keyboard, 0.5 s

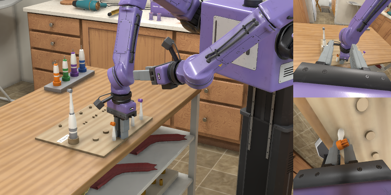R -83 719 1456, 0 100 0, -73 0 68, 15. L -8 460 1338, -71 25 66, 69 1 73, 42. Base. Camera 742, 0 37 93, 100 0 0

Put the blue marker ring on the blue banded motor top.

R> r29 w1 x6
